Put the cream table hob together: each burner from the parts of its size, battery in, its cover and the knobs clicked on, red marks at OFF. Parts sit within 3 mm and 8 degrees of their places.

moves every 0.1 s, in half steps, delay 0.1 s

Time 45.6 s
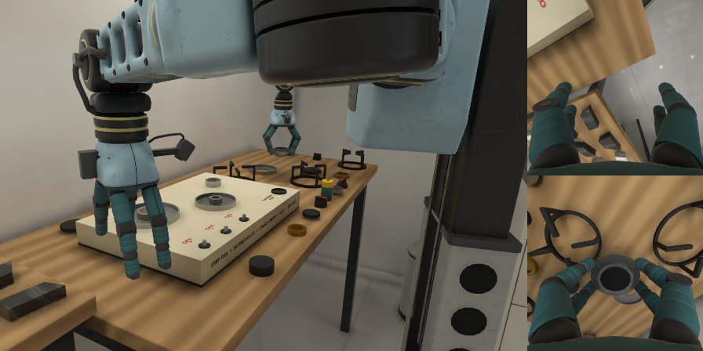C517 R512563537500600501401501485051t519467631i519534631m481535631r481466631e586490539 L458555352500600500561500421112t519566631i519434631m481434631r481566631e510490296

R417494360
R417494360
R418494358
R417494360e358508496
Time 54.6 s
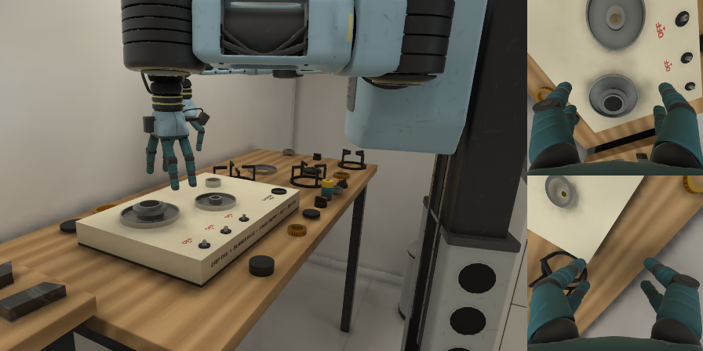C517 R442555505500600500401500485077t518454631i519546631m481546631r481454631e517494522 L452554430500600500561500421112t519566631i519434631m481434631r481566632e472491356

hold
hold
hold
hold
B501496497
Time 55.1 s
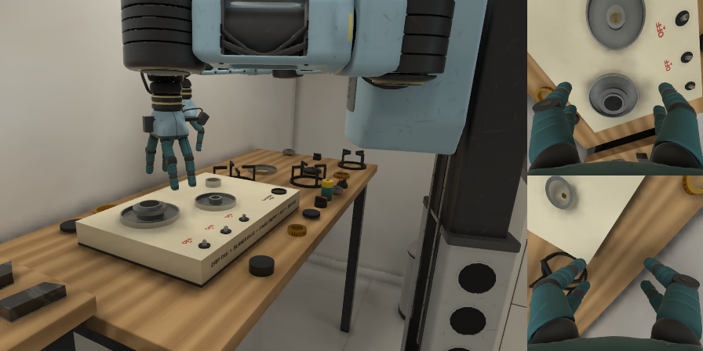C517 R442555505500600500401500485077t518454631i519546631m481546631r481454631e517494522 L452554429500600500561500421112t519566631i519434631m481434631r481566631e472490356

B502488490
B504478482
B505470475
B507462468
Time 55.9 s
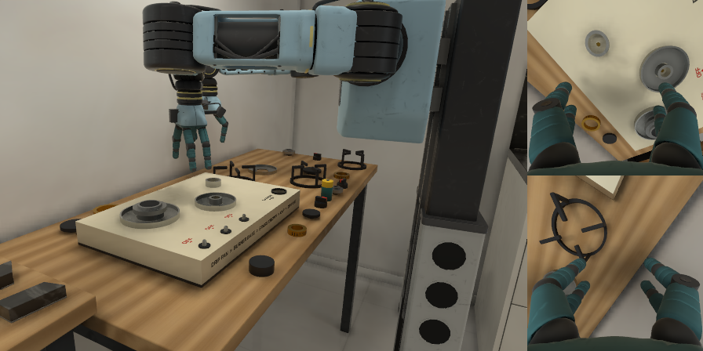C517 R460555551500600500400500500077t518454631i519546631m481546631r481454631e540494560 L458554475500600500548500412112t519566631i519434631m481434631r481566632e467490405

B509438448
B509437448
B509438449
B509441451
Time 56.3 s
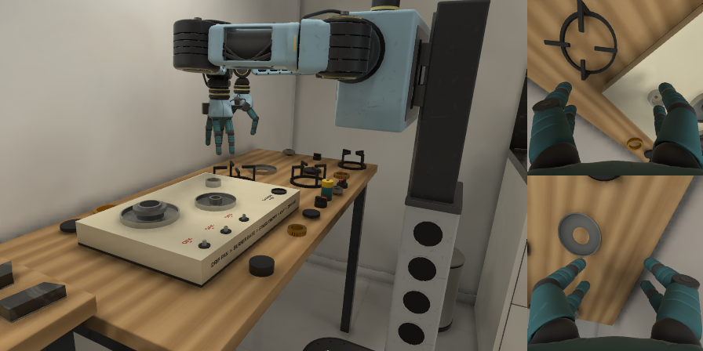C517 R487555594500600500401500516077t518454631i519546631m481546631r481454631e567494591 L473554520500600500533500406112t519566631i519434631m481434631r481566632e470490449

B509445454
B508449458
B507455463
B506462468
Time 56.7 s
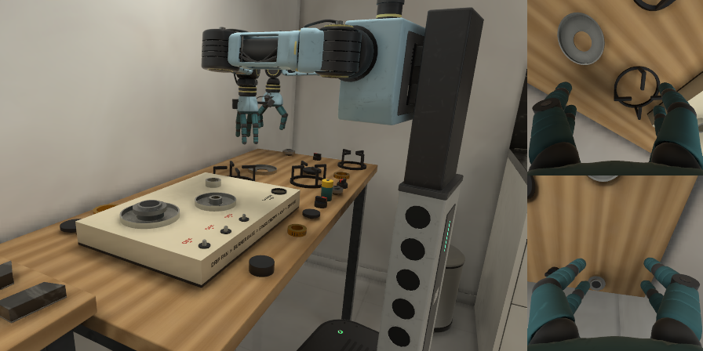C517 R515555628500600500404500529077t518454631i519546631m481546631r481454631e592494612 L490554556500600500520500402112t519566631i519434631m481434631r481566632e477490484

B505470475
B504479482
B503488490
hold
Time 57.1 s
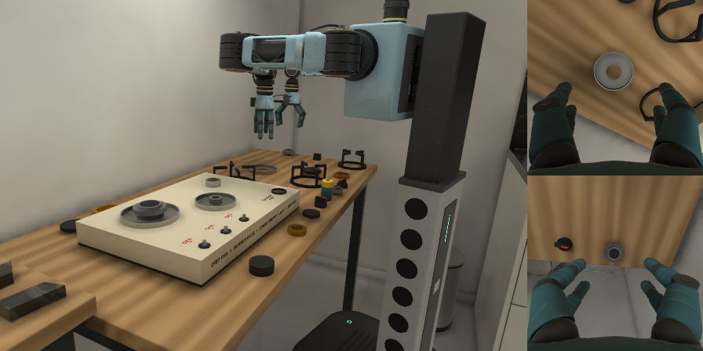C517 R531555644500600500407500536077t518454631i519546631m481546631r481454631e604494621 L501554574500600500513500401112t519566631i519434631m481434631r481566632e482490499

hold
hold
hold
R504500502
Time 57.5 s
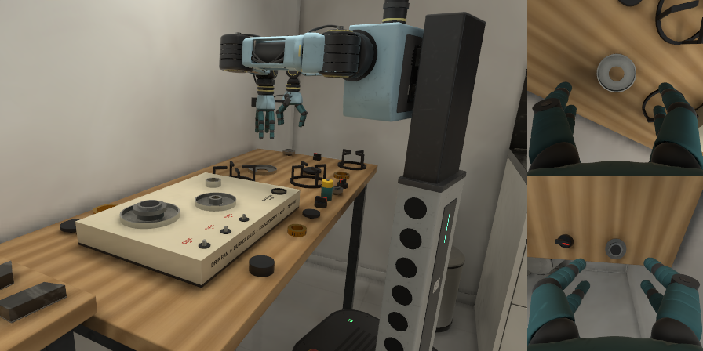C517 R530554643500600500407500536077t518454631i519546631m481546631r481454631e604494621 L501554573500600500513500401112t519566631i519434631m481434631r481566632e482490500

hold
hold
hold
R501514494t500504500i500496500m500497500r500503500 L499518496
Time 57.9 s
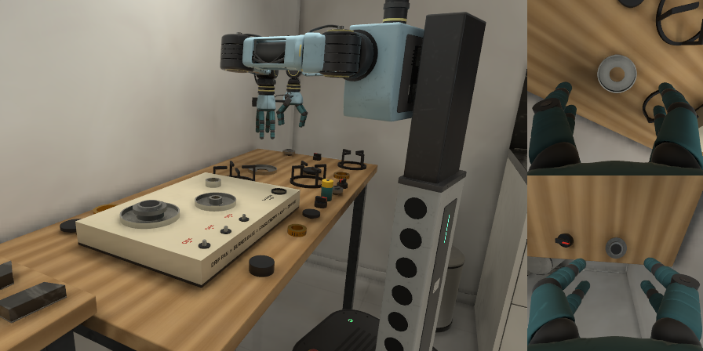C517 R531555644500600500407500536077t518454631i519546631m481546631r481454631e604494621 L501554574500600500513500401112t519566631i519434631m481434631r481566632e482491500

R502536496t500505500i500495500m500496500r500505500 L502540496
R504564495t500505500i500495500m500496500 L502572496
R505580496i500496500m500497500 L499592496
R504576495500502500500t500509499i500487499m500487499r500513499 L498588494500502500500
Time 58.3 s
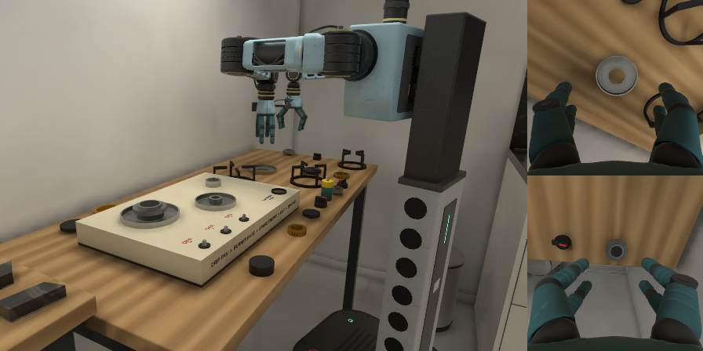C517 R531562643500600500407500536067t518459631i519542631m481543631r481458631e603498620 L501562573500600500513500401112t519566631i519434631m481434631r481566632e483496500

R504560495t500501500i500499500m500498500r500501500 L501568494
R502534496t500498500 L501540494
R502514496
hold
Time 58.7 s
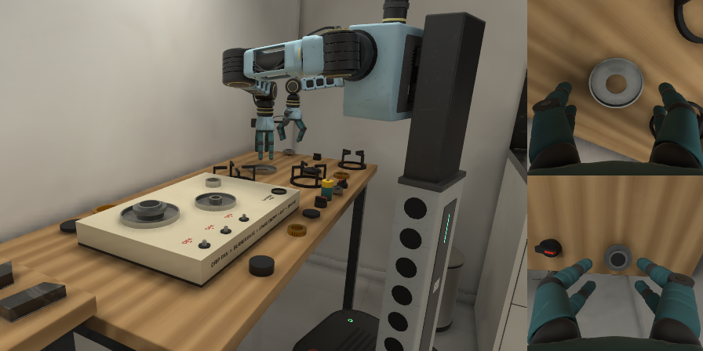C517 R531572643500600500407500537062t518460631i519539631m481539631r481461631e603501620 L501574573500600500512500401112t519566631i519434631m481434631r481566632e483500501

hold
hold
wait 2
L500512497t500497501i500504501m500504501r500496501
L499526496t500490503i500514504m500514504r500486504e503508500
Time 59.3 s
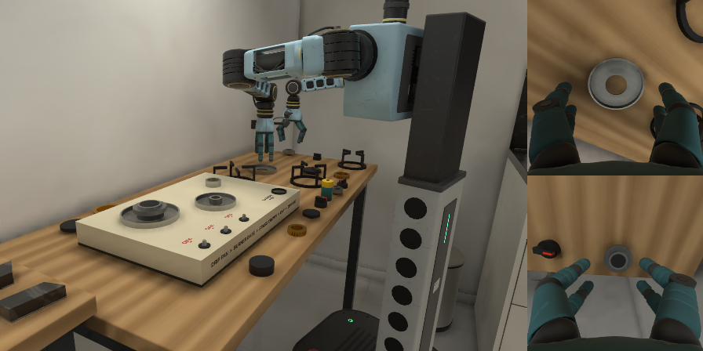C517 R531572643500600500407500537065t518459631i519540631m481540631r481460631e603501620 L501574573500600500512500401112t519565631i519435631m481434631r481565632e483501501

L498546494502500499500t500495502i500506502m500506502r500494502e505518504
L498558494t500491502i500515503m500515503r500485503e509524508
L499556496t500501499i500499499m500499499r500502499
L499544496t500496500i500508501m500507501r500493501
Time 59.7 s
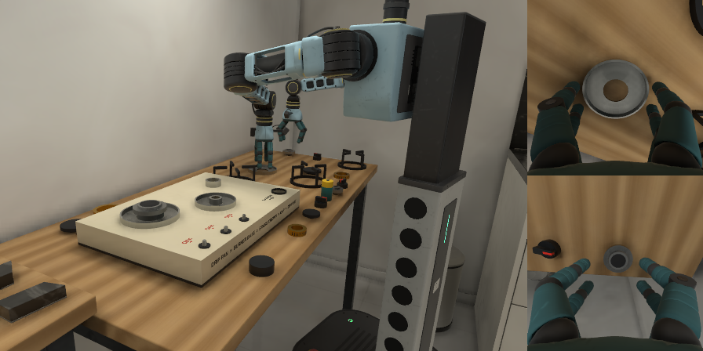C517 R531572643500600500407500537065t518459631i519540631m481540631r481460631e603501620 L501583573500600500512500401093t519556633i519447634m481447635r481554635e484504501

L502526496t500507498i500489497m500490497r500510496
Li500490497m500491497r500508497
Lt500506498i500490496m500491496r500508496
Lt500502499i500496498m500496498r500503498
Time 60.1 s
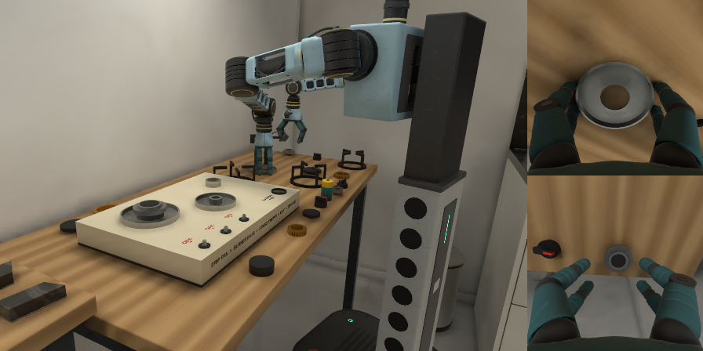C517 R531572643500600500407500537065t518459631i519540631m481540631r481460631e603501620 L501587572500600500512500401110t519563631i519437631m481436631r481564631e485506501

Lm500500499r500501500
Li500501501m500502501r500499501
Lt500488500i500514501m500514501r500486501
Lr500487500
Lt500490500m500511500r500489500
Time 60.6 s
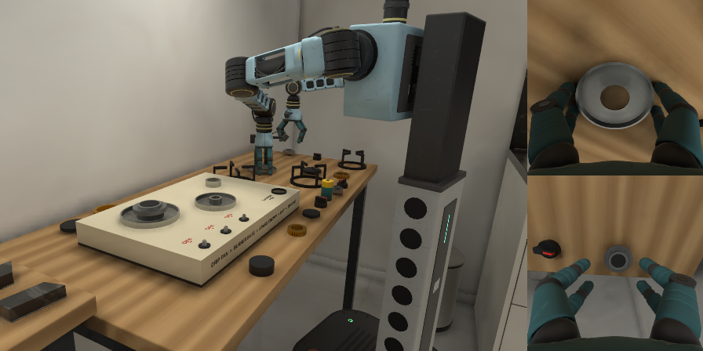C517 R531572643500600500407500537065t518459631i519540631m481540631r481460631e603501620 L501587572500600500512500401097t519556631i519444631m481442631r481557631e485506501

Lt500498502i500504502m500507503r500496502
Lt500489503i500518504m500521504r500483504
Lt500480503i500531503m500533503r500469503
Lt499479502m500534502r500468502
Lm500533501
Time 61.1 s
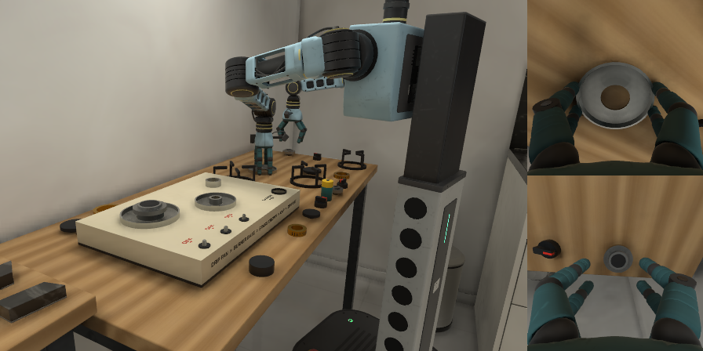C517 R531572643500600500407500537065t518459631i519540631m481540631r481460631e603501620 L501587572500600501512500401094t519555632i519445633m481444632r481556632e485506501

hold
Li500530501
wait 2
L500490497
L499472496
L496444485
L488418469
L484406449
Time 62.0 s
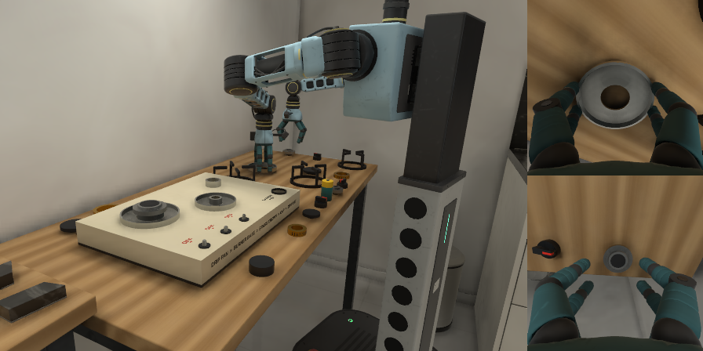C517 R531572643500600500407500537065t518459631i519540631m481540631r481460631e603501620 L500581571500600501512501401093t519555632i519445633m481444632r481556632e482502498

L477408432
L471428414e465458419
L465454396e467468399
L461474384e474480388
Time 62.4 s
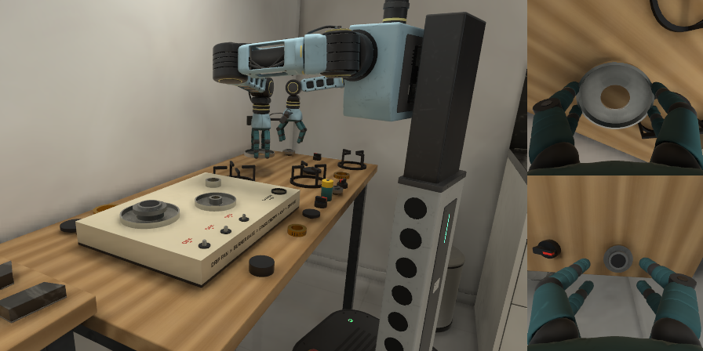C517 R531572643500600500407500537065t518459631i519540631m481540631r481460631e603501620 L496567559500600501512501401093t519555632i519445633m481444632r481556632e476495484

L459484375e483486379
L459488372e492488372
L459490372e503490376
L460490374
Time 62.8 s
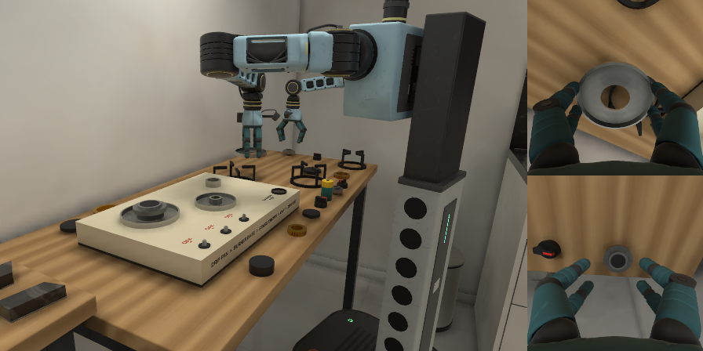C517 R531572643500600500407500537065t518459631i519540631m481540631r481460631e603501620 L489564539500600501512501401093t519555632i519445633m481444632r481556632e474492461

L460492374
L459490375
L459490375
L459490375
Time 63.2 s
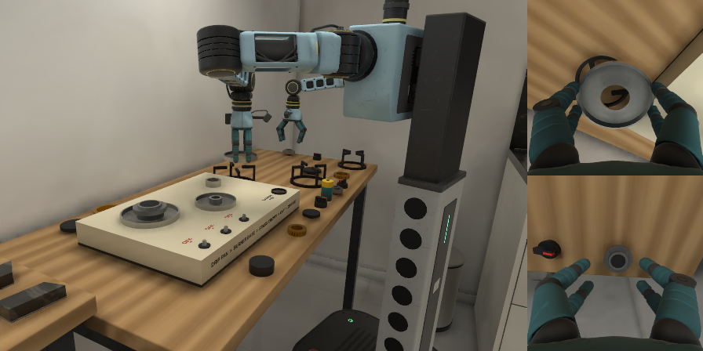C517 R531572643500600500407500537065t518459631i519540631m481540631r481460631e603502620 L482563517500600501512501401093t519555632i519445633m481444632r481556632e480492439

L459492375
L459492375
L461494378
L466500395
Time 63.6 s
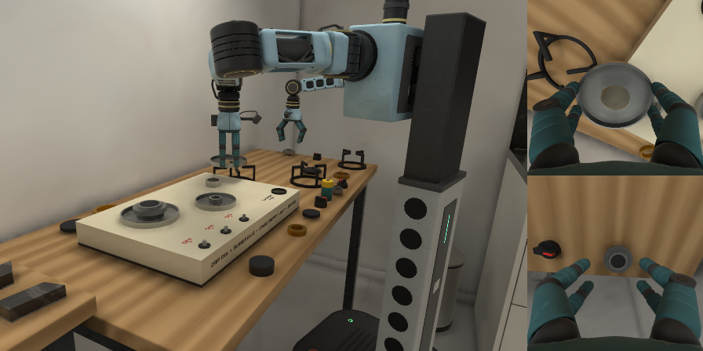C517 R531572643500600500407500537065t518459631i519540631m481540631r481460631e603502620 L474561496501600501512501401093t519555632i519445633m481444632r481556632e492492420

L476510420
R503500500 L485514451
L493510475
hold
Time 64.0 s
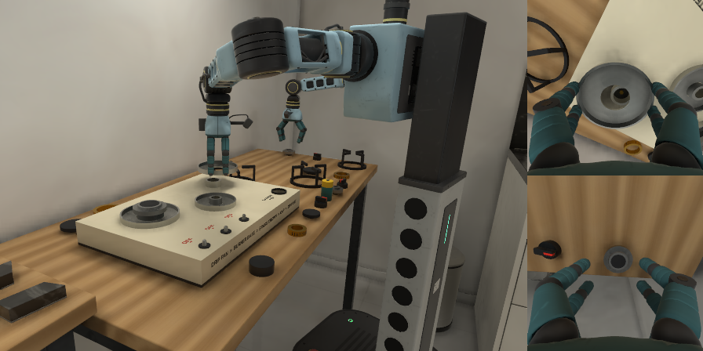C517 R531572643500600500407500537065t518459631i519540631m481540631r481460631e603502620 L470563483501600501512501401093t519555632i519445633m481444632r481556632e499492413

hold
hold
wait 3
L504498502
hold
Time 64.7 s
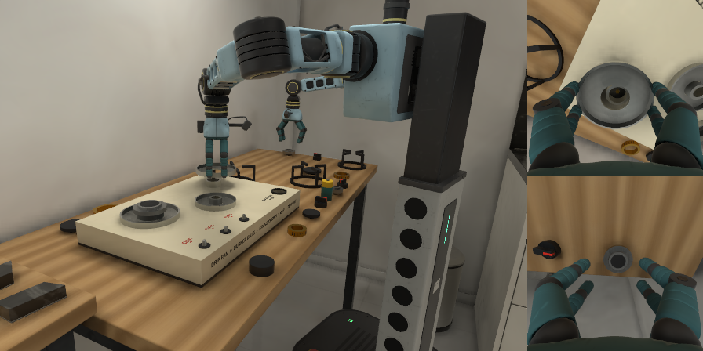C517 R531572643500600500407500537065t518459631i519540631m481540631r481460631e603502620 L470563482500600501512500401093t519555632i519445633m481444632r481556632e499492413

hold
hold
L496506495
L490516490
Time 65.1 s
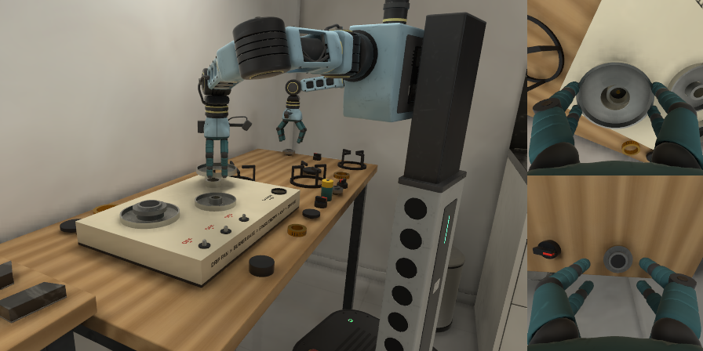C517 R531572643500600500407500537065t518459631i519540631m481540631r481460631e603502620 L470564483500600501512500401093t519555632i519445633m481444632r481556632e499492413

L490524490
L494528492
L499526496
L502524499
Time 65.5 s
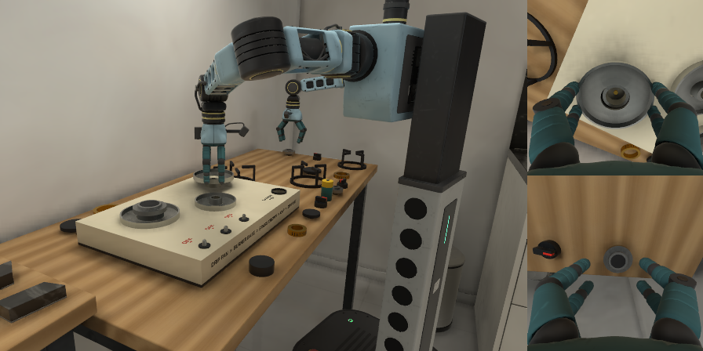C517 R531572643500600500407500537065t518459631i519540631m481540631r481460631e603502620 L468569481501600501512500401093t519555632i519445633m481444632r481556632e498492414

L503522500
L503520500
L502512499
Li501529501m501533501r501468501
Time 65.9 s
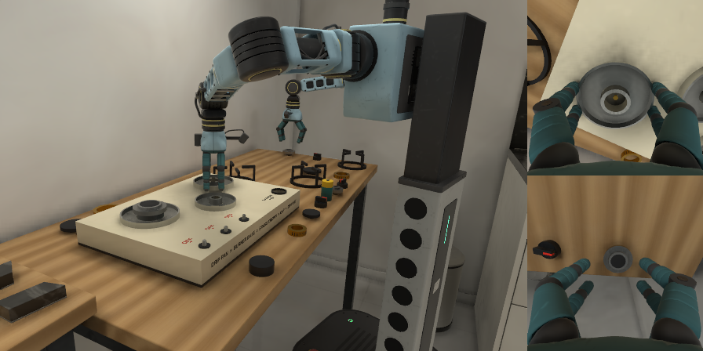C517 R531572643500600500407500537065t518459631i519540631m481540631r481460631e603502620 L468573481501600500512500401093t519555632i519445633m481444632r481556632e497492415

hold
hold
R499512498t500503500i500496500m500497500r500503500 Lt500490501i500514502m500517502r500484502
R493528498t500509500i500486499m500487499r500513499 Lt500501500i500501500m500501500r500501500
R493546498t500504500i500495500m500495500r500505500 L503496500t500502500i500498500m500498500r500502500
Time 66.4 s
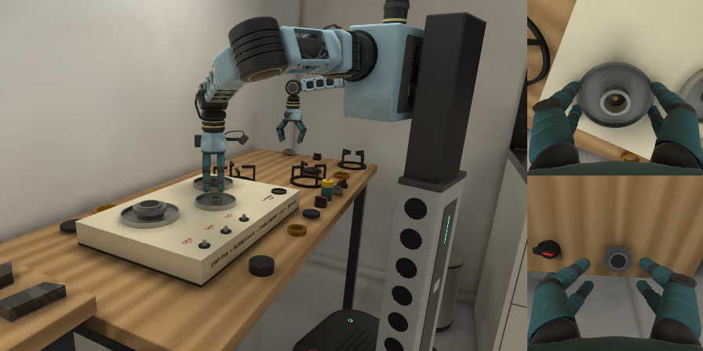C517 R531573643500600500407500537061t518461631i519538631m481539631r481461631e602503619 L468573481500600501512501401094t519555632i519445632m481443632r481556632e497492415

R493558498t500512499i500484498m500484498r500517498e475520487 L503494500t500504500i500496500m500496500r500504500
R498556497t500499500i500504500m500503500r500497500 L501480502t500507500i500493500m500493500r500506500
R500544500 L501464504t499508500i500492500m500494500r500506500
R503526500 L495452516i500494499r500505499
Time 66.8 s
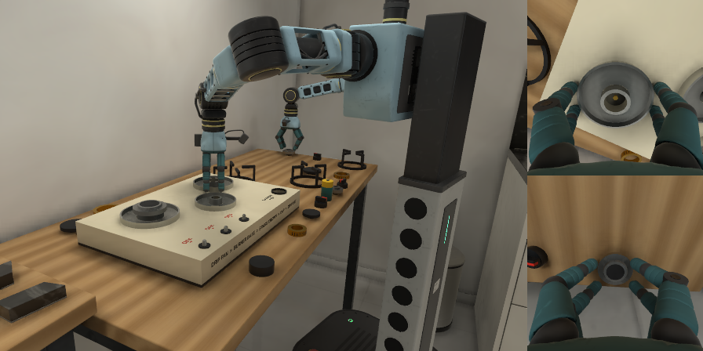C517 R529582642500600500407500537046t518468631i519530631m481530631r481470631e598506617 L468571481500600501512500401107t519562632i519439632m481437632r481562632e498492414

L490446533
L479454562
R502500499 L471464586m500499500
L462472605498500501500
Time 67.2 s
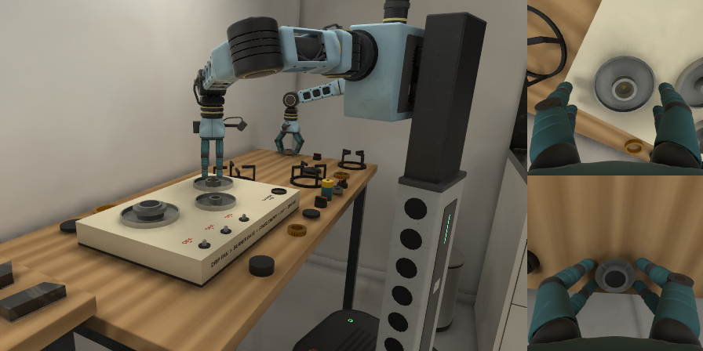C517 R529585643500600500407500537055t518465631i519535631m481535631r481465631e598507617 L465563488500600501512500401112t518566632i519435631m481435632r481566631e492492420

Re499500498 L460474612e426490600
L459476613
L460474612
L462476608
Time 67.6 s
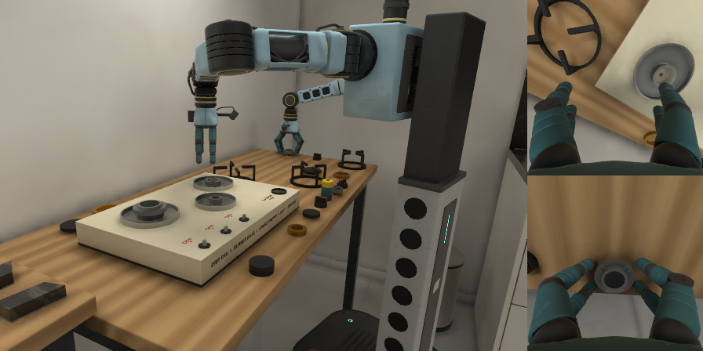C517 R529585643500600500407500537055t518465631i519536631m481535631r481464631e598507617 L458558507501600499512499401112t518566632i519434631m481434632r481566631e480490438

L464478604
L471482583
L479488562
L490492533
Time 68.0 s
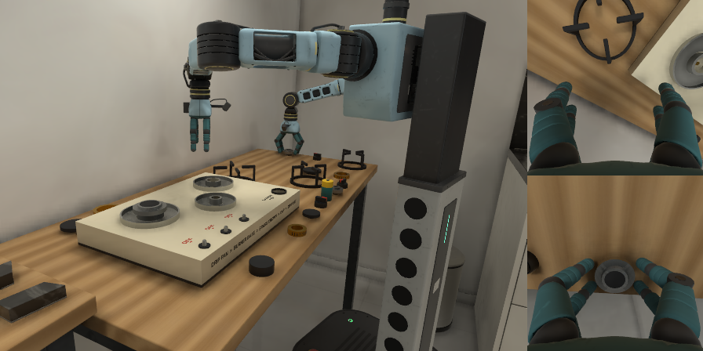C517 R529585643500600500407500537055t518465631i519536631m481535631r481464631e598507617 L452555524501600499512499401112t518566632i519434631m481434632r481566631e475489453

hold
hold
hold
hold
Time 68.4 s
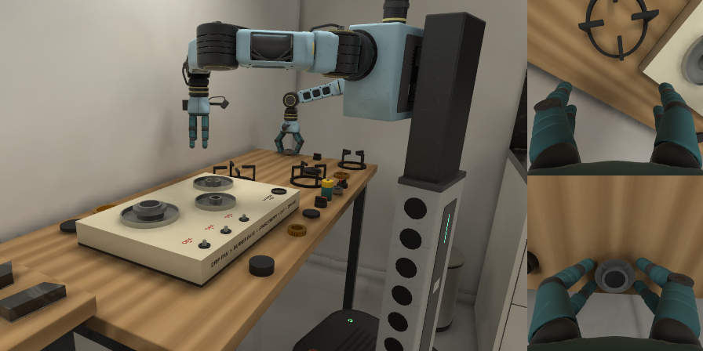C517 R529585643500600500407500537055t518465631i519536631m481535631r481464631e598507617 L451554527500600500512500401112t518566632i519434631m481434632r481566631e475489455

hold
hold
R503500500 L502500499
hold
hold
R504498499
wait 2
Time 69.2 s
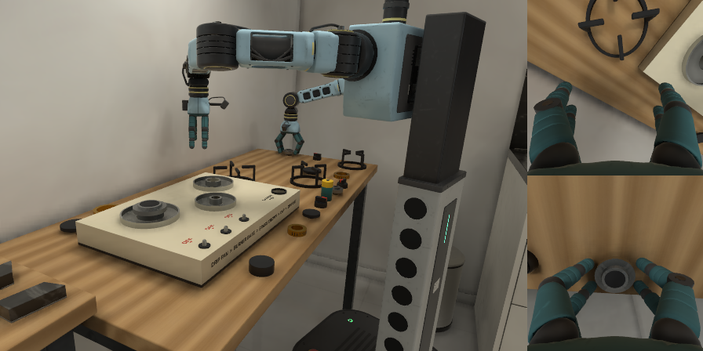C517 R530585643500600500407500537055t518465631i519536631m481535631r481464631e598507617 L450555527500600500512500401112t518566632i519434631m481434632r481566631e475489455

hold
Rt500506500i500494500m500494500r500506500
Rt500512500i500488500m500488500r500512500
Rt500512500i500488500m500488500r500512500
Rt500501500i500497500m500497500r500503500 L502498499
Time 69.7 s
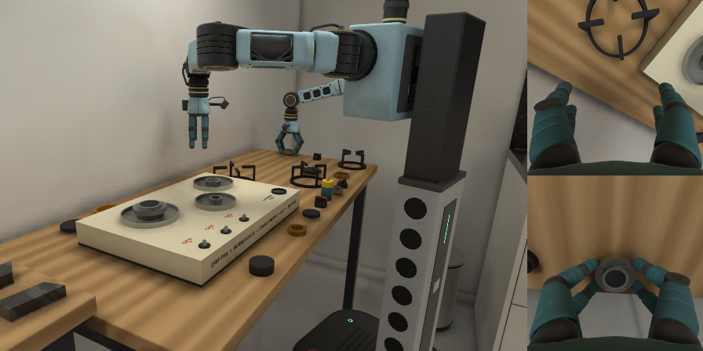C517 R530585643500600500407500537041t518472631i519529631m481529631r481472631e598507617 L450555527500600500512500401112t518566632i519434631m481434632r481566631e475489455

Rt500507498i500488497m500487497r500511497
Rt500515495i500477492m500475491r500523492
Rt500519494i500472490m500470489r500528490
hold
R502498499
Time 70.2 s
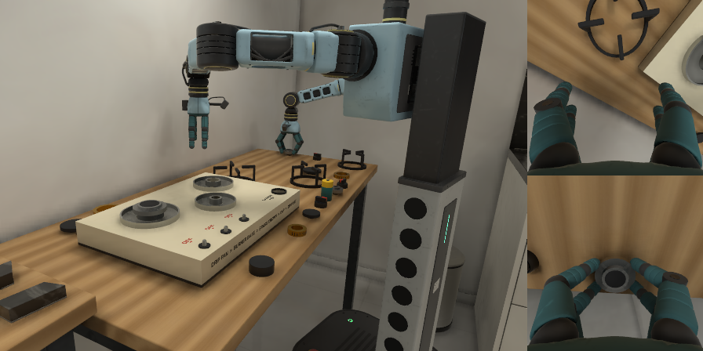C517 R530585643500600500407500537038t519473630i519527631m481528631r481473631e598507617 L450555527500600500512500401112t518566632i519434631m481434632r481566631e475489455

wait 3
R502494499
R501478494
R498460484
R488450459
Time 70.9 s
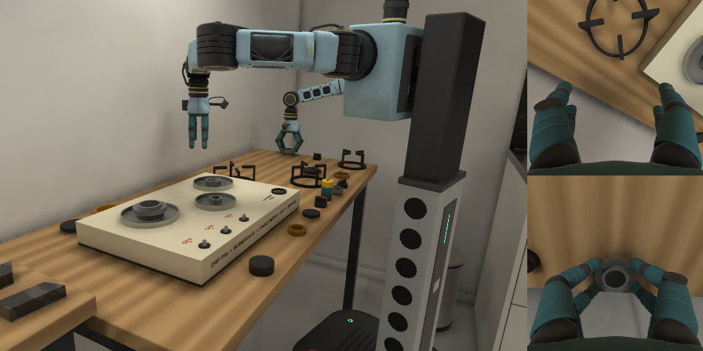C517 R529582642500600500407500537038t519473630i519527631m481528631r481473631e599505618 L450555527500600500512500401112t518566632i519434631m481434632r481566631e475489455

R478448429500498500500
R467450402500496500500
R460452387500496500500
R459456378500496500500e465482491
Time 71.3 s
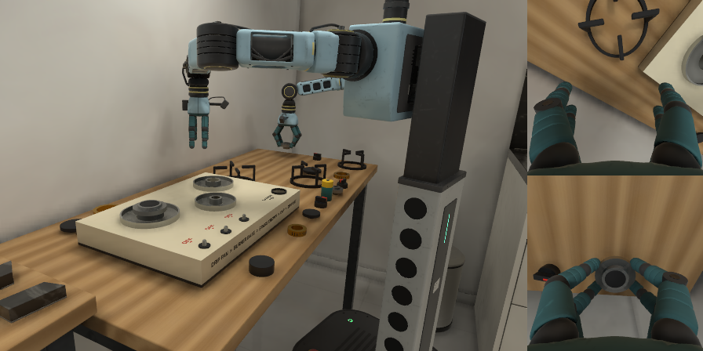C517 R524574628500600501406500535038t519473630i519527631m481528631r481473631e599503618 L450555527500600500512500401112t518566632i519434631m481434632r481566631e475489455

R458458373500494500500
R459458375
R459458375497494500500
R459458375497494500500
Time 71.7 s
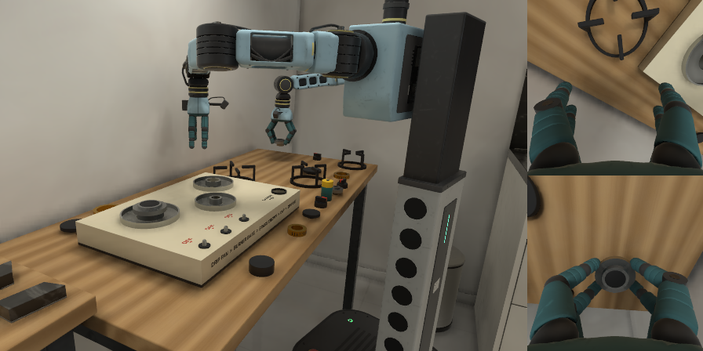C517 R516567606500600501405500533038t519473630i519527631m481528631r481473631e592500616 L450555527500600500512500401112t518566632i519434631m481434632r481566631e475489455

R457458376
R457458376500496500500e430484458
R457458376500496500500e430484453
R459458378500494500500e431484447
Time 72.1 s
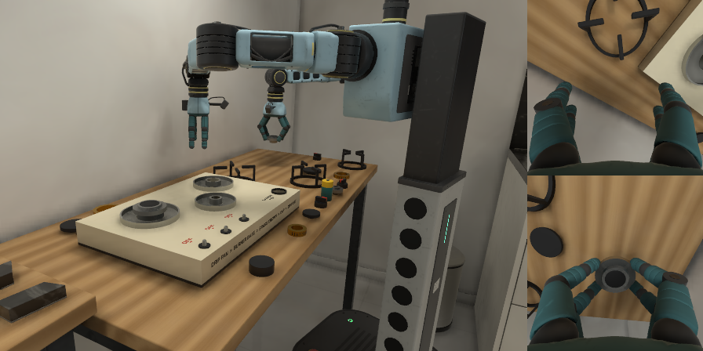C517 R508559584500600501405500530038t519473630i519527631m481528631r481473631e580498609 L450555527500600500512500401112t518566632i519434631m481434632r481566631e475489455

R462460385498494501500e434486445
R469468405e448486452
R479476430
R489486460498498501500
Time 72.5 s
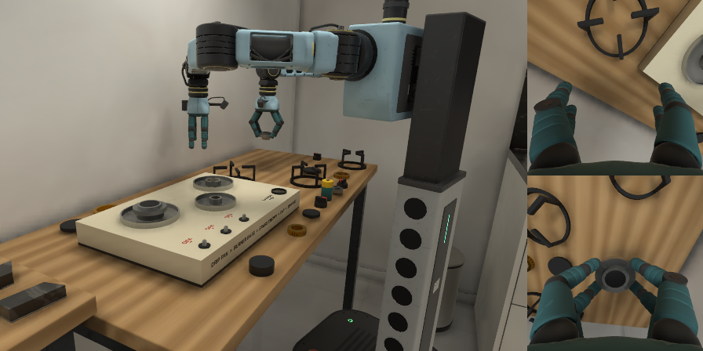C517 R502554567500600501404500527038t519473630i519527631m481528631r481473631e571495601 L450555527500600500512500401112t518566632i519434631m481434632r481566631e475490455

R497492482
hold
hold
hold
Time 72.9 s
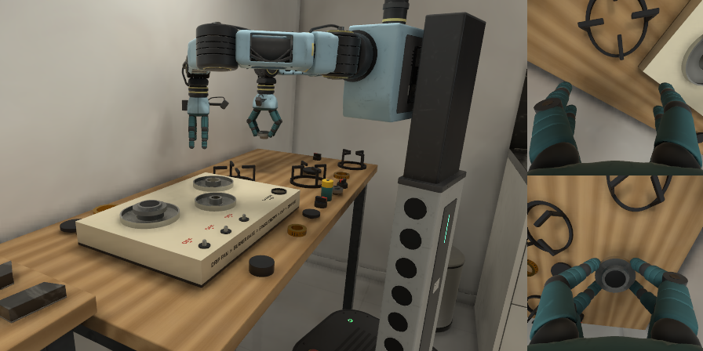C517 R501553565500600500404500527038t519473630i519527631m481528631r481473631e569495599 L450555527500600500512500401112t518566632i519434631m481434632r481566631e475490455

hold
B498505500
B495513500
B492522499
B489530499
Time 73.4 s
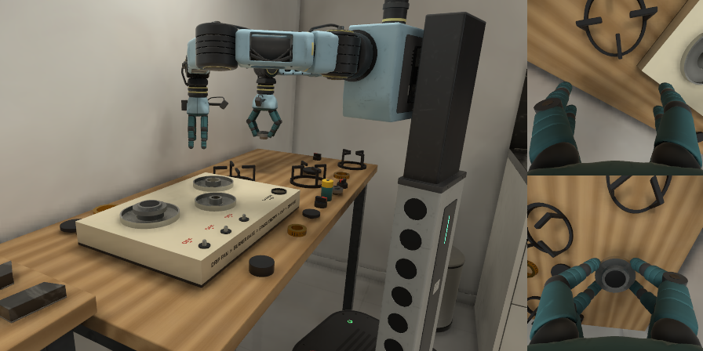C517 R500553562500600499404500527038t519473630i519527631m481528631r481473631e568495594 L449555525500600499512499401112t518566632i519434631m481434632r481566631e473490450

B486538499
B484545499
B482550499
B480554499
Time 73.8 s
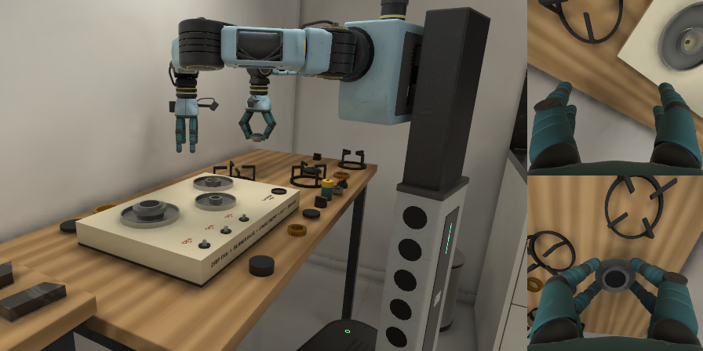C517 R493553544500600500404500527038t519473630i519527631m481528631r481473631e560495576 L442554507500600500512500401112t518566632i519434631m481434632r481566631e465490432

B479558498
Rt499516495i501473490m501472489r501527490 B478560498
Ri501473490m501472489r501527490 B478559498
Ri501473490m501472489r501527490 B479558499
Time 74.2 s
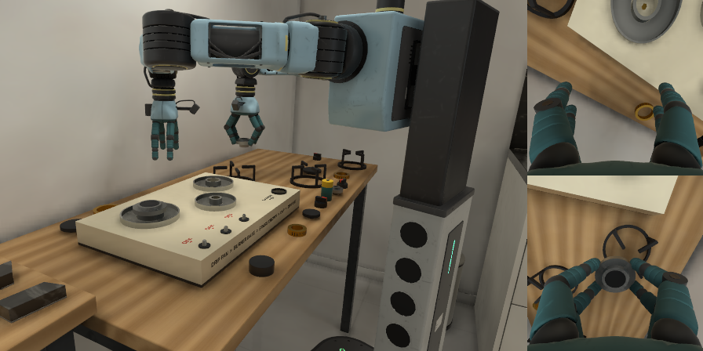C517 R483553519500600500404500528038t519473630i519527630m481528631r481473631e551495550 L432555482500600500511500401112t518566632i519434631m481434632r481566631e454490407

Ri501474490m501472489r501527490 B480556499
Ri501474490m501472489r501527490 B481552499
Ri501474491m501472490r501527490 B483546498
Ri501474491m501472490r501527490 B485540499
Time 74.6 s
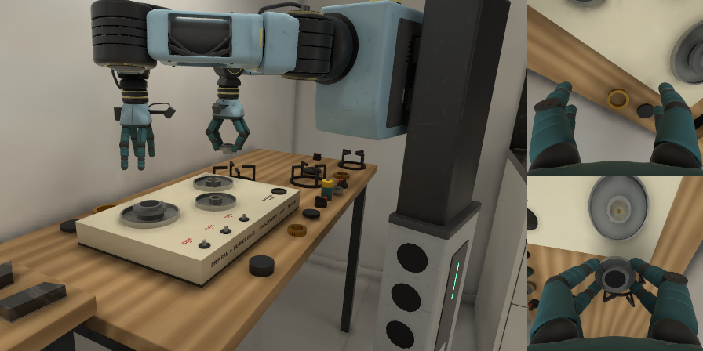C517 R473553496500600500404500528038t519473630i519527630m481527631r481473631e542495528 L422555459500600500511500401112t518566632i519434631m481434632r481566631e445490385

Ri501474491m501472490r501527490 B488533499
Ri501474491m501472490r501527490 L504498502 B491525499
Ri501474491m501472490r501527490 B494516499
Ri501474491m501472490r501527490 B497507500
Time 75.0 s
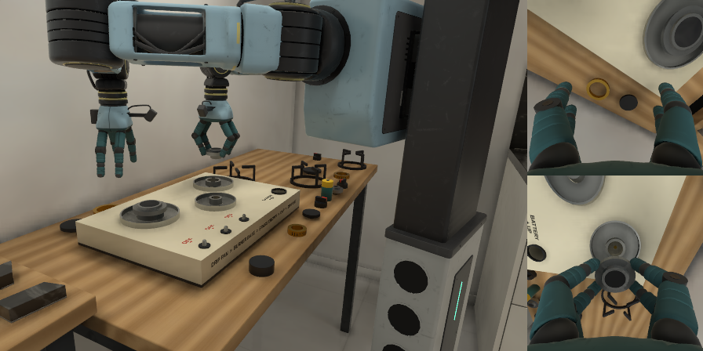C517 R468553483500600500404500528038t519473630i519527630m481527631r481473631e537495517 L417555447500600500511500401112t518566632i519434631m481434632r481566631e440490374

Ri502474491m501472490r502527490
Ri502474491m502472490r502527490
Ri502474491m502472490r502527490
Ri502474491m502472490r502527490
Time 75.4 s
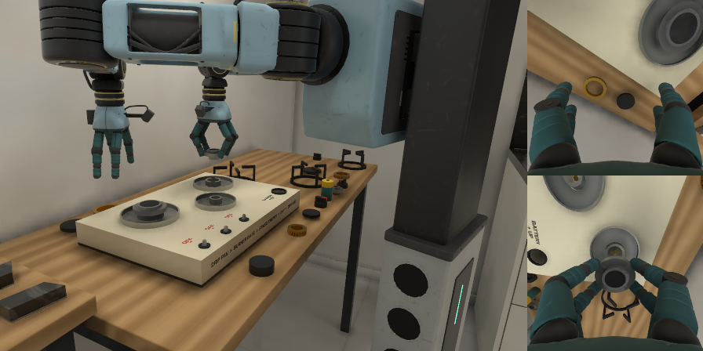C517 R468553483500600500404500528038t519473630i519527630m481527631r481473631e537495517 L417555447500600500511500401112t518566632i519434631m481434632r481566631e440490374

Ri502474491m502472490r502527490
Ri502474491m502472490r502527490
Ri502474491m502472490r502527490
Ri502474491m502472490r502527490
